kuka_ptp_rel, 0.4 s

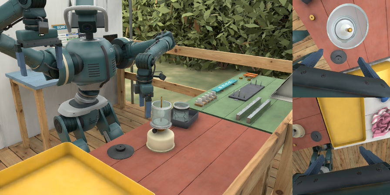R joints -4 123 30 89 -55 111 -164, 349 -425 429, 0 0 -100, 0 -100 0, 110. L joints 109 3 -104 80 111 -82 128, 453 -51 194, 0 0 -100, 82 -57 0, 110. Torso joints 368. Base. Camera 1115 -795 632, -62 70 -36, 75 66 0

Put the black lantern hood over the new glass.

L: PTP_REL {A1 -5.21, A2 -9.97, A3 -3.51, A4 -2.03, A5 -3.15, A6 6.56, A7 5.80}
